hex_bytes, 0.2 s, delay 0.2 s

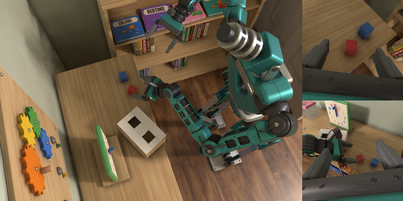R 15 1150 739, -59 44 -68, -79 -16 59, 94. L -71 1370 635, -71 60 37, 45 -2 89, 94. Camera 1491, -1 92 38, 100 1 0

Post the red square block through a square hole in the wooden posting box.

8008008008008008000007ED80083180A7E780E000
